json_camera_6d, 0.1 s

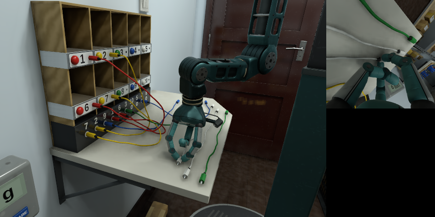R 52 136 619, -23 96 -15, -30 -22 -93, 20, tips 0 30 106, 10 6 151, -11 6 151. Base. Camera 353, 4 -94 -35
{"arm": {"position": [0.052, 0.136, 0.619], "rotation": [0.925, 0.165, -0.342, -0.304, -0.217, -0.928], "gripper": 0.020, "thumb": [0.000, 0.030, 0.106], "index": [0.010, 0.006, 0.151], "middle": [-0.011, 0.006, 0.151]}, "base": [0.000, 0.000, 0.000]}

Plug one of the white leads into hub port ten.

{"arm": {"position": [0.052, 0.125, 0.615], "rotation": [0.925, 0.165, -0.342, -0.304, -0.216, -0.928], "gripper": 0.018, "thumb": [0.000, 0.030, 0.106], "index": [-0.010, -0.005, 0.136], "middle": [0.009, -0.005, 0.136]}, "base": [0.000, 0.000, 0.000]}
